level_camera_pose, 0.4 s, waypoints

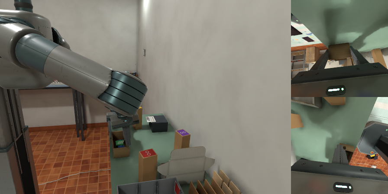R -74 513 800, 10 98 17, -95 14 -27, 0. L -153 589 990, 20 57 -79, 97 0 25, 84. Base. Camera 619, 1 31 95, 100 -3 0
R481628450510598517405514473000 L462647497520557421597500525084 B500500500

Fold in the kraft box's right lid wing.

R474628456509598517405514473005 L462647498522557421596500527080
